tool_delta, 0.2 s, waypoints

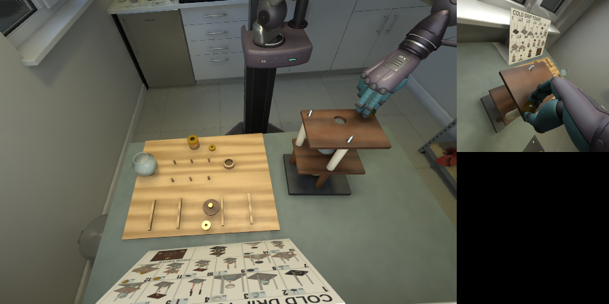R 346 388 396, 0 100 0, -87 -1 -50, 17, tips 17 31 123, 21 64 125, 5 60 123, -10 43 56, -22 42 51. Base. Camera 662, -4 82 58, 100 5 0

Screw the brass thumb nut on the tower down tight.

R500500500500500511485t509540478i499475490m500487493r500500500l501500500 B500500500
